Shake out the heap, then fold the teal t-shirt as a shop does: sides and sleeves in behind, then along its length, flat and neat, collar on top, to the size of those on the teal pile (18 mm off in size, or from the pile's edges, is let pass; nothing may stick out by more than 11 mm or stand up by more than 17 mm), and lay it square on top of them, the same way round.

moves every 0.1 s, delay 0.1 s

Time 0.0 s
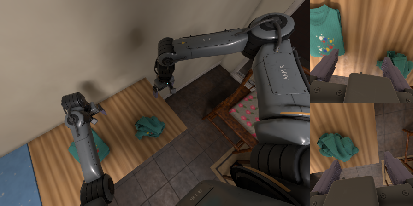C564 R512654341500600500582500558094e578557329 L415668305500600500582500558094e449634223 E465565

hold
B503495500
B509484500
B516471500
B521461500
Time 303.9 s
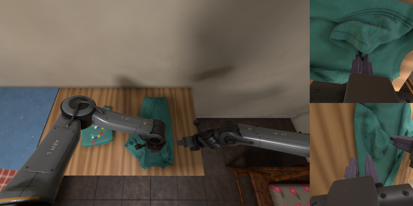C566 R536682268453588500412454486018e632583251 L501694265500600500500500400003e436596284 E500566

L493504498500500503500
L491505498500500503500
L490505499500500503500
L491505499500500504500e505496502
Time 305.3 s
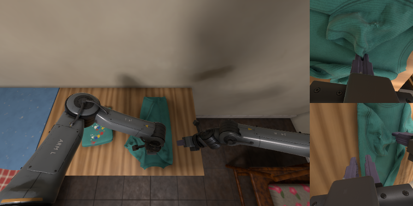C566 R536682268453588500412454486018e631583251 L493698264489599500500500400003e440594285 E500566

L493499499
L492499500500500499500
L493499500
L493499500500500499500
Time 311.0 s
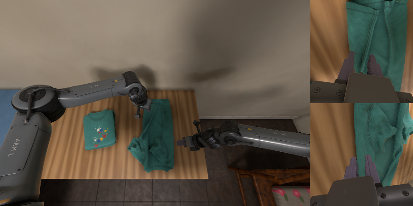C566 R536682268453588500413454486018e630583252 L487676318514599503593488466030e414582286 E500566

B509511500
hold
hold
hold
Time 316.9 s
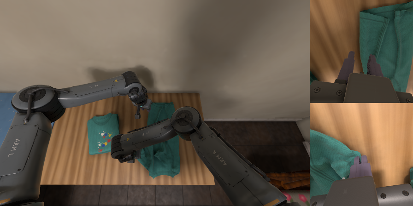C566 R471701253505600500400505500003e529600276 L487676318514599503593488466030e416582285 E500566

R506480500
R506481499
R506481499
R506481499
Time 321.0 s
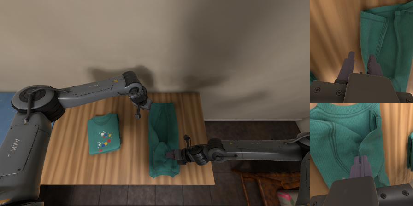C566 R520693252439579500421439500003e626596253 L487676318514599503593488466030e416582285 E500566

R510506500500500504500
R507505500500500503500
hold
R501501500
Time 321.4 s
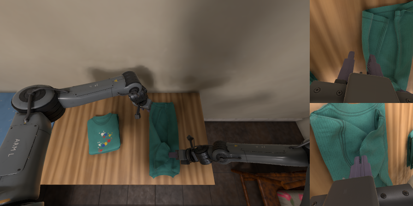C566 R523695252436577500423436500003e628596249 L487676318514599503593488466030e416582285 E500566

hold
hold
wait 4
L509506504500500502497
L518512509500499503497
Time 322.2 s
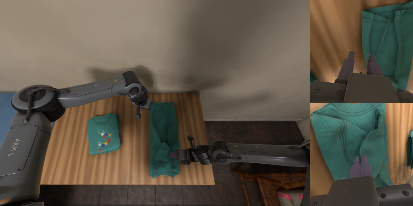C566 R523696252436577500423436500003e628596249 L487676318513599503594488467030e418582286 E500566

L522513511500499503500
L520513511500499504500
L520514510500499504500
L521514510500499503500
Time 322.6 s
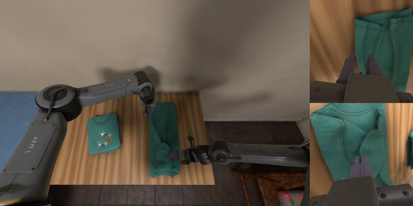C566 R523695252436577500423436500003e628596249 L497682323508600503594494468027e435586287 E500566

L520513510499500503500
L519513511499500504500
L520513511500499504500
L519512510501499503500
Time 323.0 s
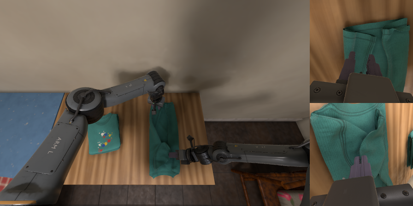C566 R523695252436577500423436500003e628596249 L506688327502600501595498469027e454589285 E500566

L511507506
L504502502
L499500501
hold
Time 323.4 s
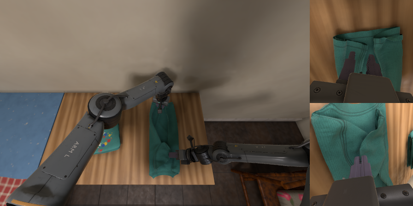C566 R523695252436577500423436500003e628596249 L510691329500600502595500469027e461590283 E500566

hold
hold
L500500500
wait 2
L501507499500501501500
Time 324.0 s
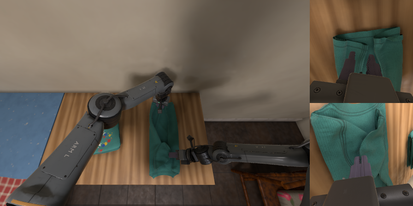C566 R523695252436577500423436500003e628596249 L510691329500600502595500469027e461590283 E500566

L502514499500503501500
L503517498499504500500
L501517500500503500500
L501516500
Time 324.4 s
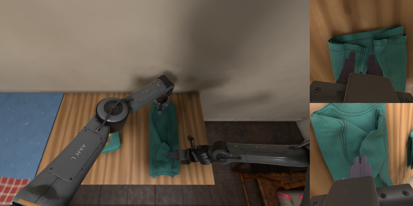C566 R523695252436577500423436500003e628596249 L511698329500600501594501465027e467595280 E500566

L500514500
L500509500
hold
hold
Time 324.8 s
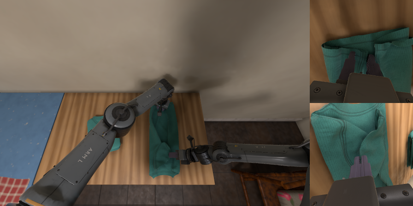C566 R523695252436577500423436500003e628596249 L511702329500600502594501465027e470597277 E500566

L500500500
L500500500500500500490
L498500501
L495500502
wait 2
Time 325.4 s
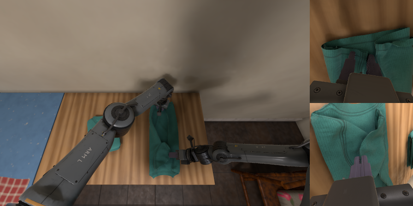C566 R523695252436577500423436500003e628596249 L509702330500600502594501465020e468597278 E500566

L501500499500500500497
hold
hold
hold
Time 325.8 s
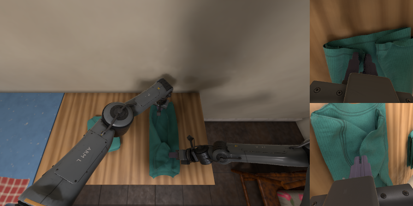C566 R523695252436577500423436500003e628596249 L509702329500600502594501465014e468597278 E500566

L500501500
hold
L500500500500500500503
hold
L499500500500500500493
L497500501500500500493
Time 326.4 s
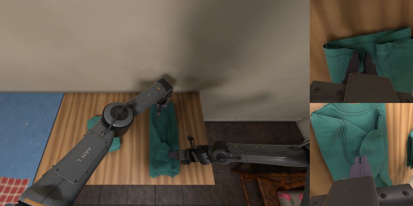C566 R523695252436577500423436500003e628596249 L509702329500600502594501465014e468597278 E500566

L495500502500500500493
L497500502500500500491
L499500501500500500491
L500500499500500500495
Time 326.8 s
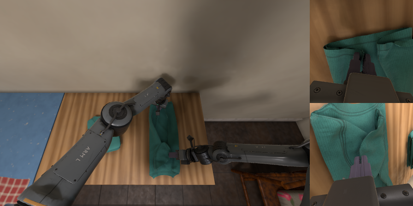C566 R523695252436577500423436500003e628596249 L508702330500600502594501465007e468597278 E500566

hold
hold
hold
hold
hold
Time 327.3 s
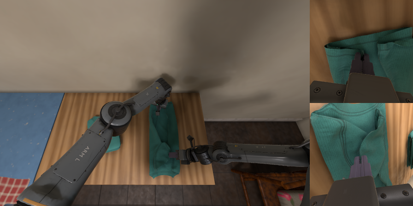C566 R523695252436577500423436500003e628596249 L508702330500600502594501465005e467597279 E500566

L498497501500498500500
L496493502500496500490
L494491503500495500500
L494492503501495499500
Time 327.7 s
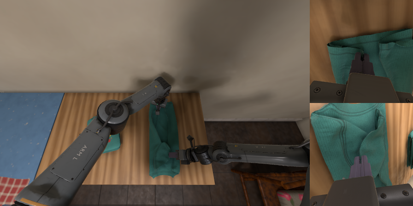C566 R523695252436577500423436500003e628596249 L506699331499600502595501470005e464596280 E500566

L495492502501495499500
L494492502500495500500
L497494501500497500500
hold
